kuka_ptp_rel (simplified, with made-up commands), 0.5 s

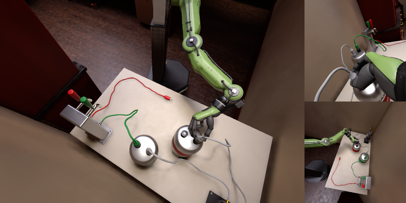R joints 19 72 42 -84 160, 223 -890 269, 6 -86 -50, -100 -4 -6, 17, tips 14 29 124, 24 61 125, 7 62 126, -10 43 56. Torso joints 682. Base. Camera 70 -1047 856, -12 43 -90, 97 22 -3

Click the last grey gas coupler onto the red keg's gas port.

PTP_REL {A1 -1.60, A2 -1.08, A3 -1.23, A4 2.90, A5 0.95}
GRIP(1.4)
SET_thumb({thumb_x 2.9, thumb_y 17.1, thumb_z -15.0})
SET_index({index_x -1.8, index_y -11.5, index_z -6.6})
SET_middle({middle_x -1.2, middle_y -8.4, middle_z -5.5})
